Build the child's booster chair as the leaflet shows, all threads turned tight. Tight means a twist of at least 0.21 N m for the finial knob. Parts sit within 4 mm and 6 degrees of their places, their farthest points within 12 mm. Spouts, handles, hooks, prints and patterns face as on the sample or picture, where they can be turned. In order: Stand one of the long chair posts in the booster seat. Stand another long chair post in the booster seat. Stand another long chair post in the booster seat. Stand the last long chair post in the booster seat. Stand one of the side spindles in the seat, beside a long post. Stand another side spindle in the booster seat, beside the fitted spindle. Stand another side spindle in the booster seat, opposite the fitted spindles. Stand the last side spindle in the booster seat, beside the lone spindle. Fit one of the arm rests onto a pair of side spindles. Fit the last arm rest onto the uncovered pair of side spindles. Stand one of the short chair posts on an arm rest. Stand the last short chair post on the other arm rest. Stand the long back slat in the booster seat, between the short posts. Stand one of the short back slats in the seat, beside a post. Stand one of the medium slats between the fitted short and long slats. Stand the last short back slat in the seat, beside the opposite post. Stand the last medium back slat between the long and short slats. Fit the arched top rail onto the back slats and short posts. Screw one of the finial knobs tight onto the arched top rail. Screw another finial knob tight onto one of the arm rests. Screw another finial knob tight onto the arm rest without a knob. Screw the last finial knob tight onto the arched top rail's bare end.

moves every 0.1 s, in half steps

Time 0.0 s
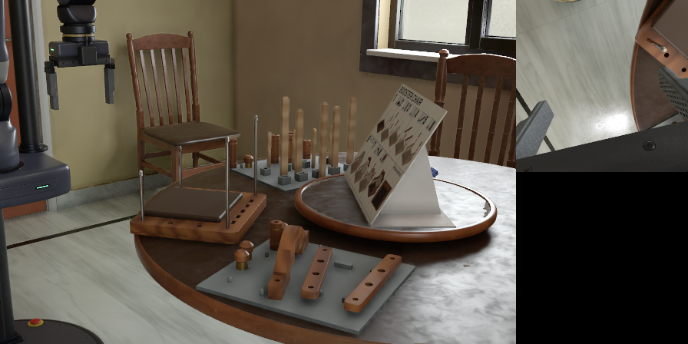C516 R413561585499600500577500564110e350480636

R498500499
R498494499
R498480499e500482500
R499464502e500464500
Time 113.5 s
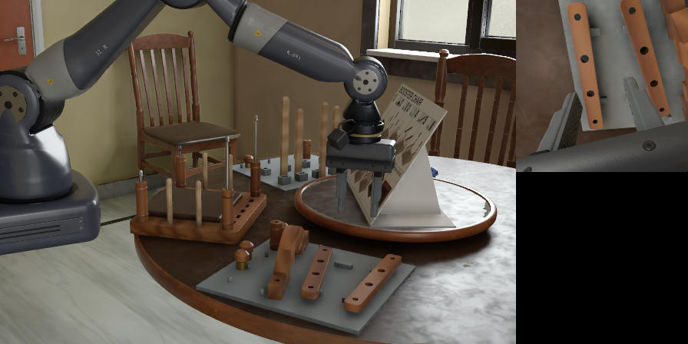C516 R549597521499600500406499534045e474497530

R552570518501528498500
R541580513501524498500
R525580509500514500500
R511570505500506500500
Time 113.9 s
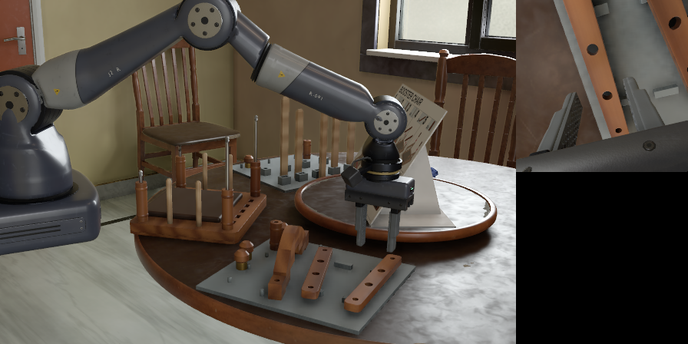C516 R557614524498600500412499548045e483514531

R504550500
R500530500
R498512499
R497504501
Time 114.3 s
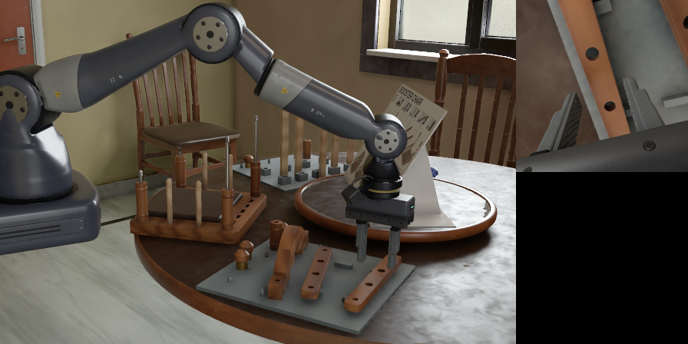C516 R557621524499600500412499548045e485519531

hold
hold
R498508499
R498522499
R498532499
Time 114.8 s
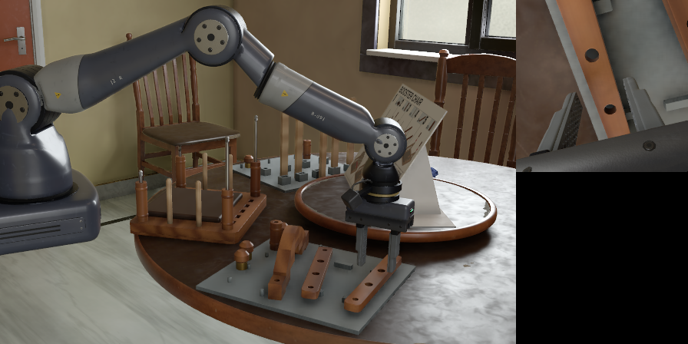C516 R557623524499600500412499548045e486521531

R497536501
R497532501
R498520499
R498508499
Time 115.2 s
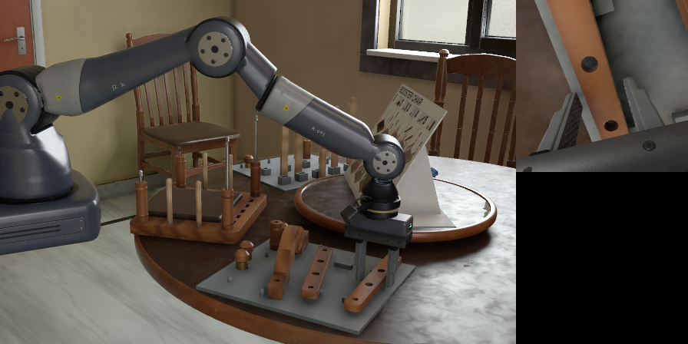C516 R557630524499600500412499548045e487525531

R498500499
R497498501501500498460
R497498501501500498460
R498498499500500500460
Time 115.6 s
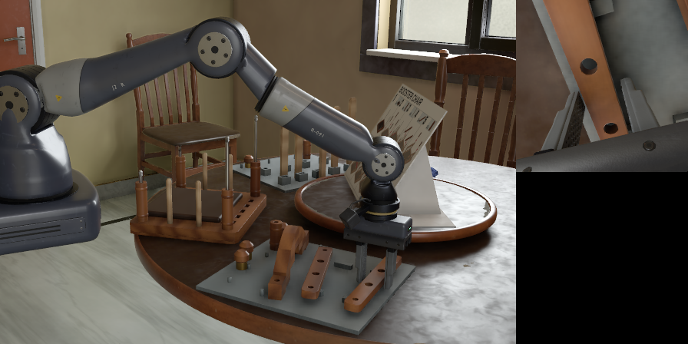C516 R557630524500600500412499548036e487525531

R498498499500500500464
hold
hold
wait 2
R500482500
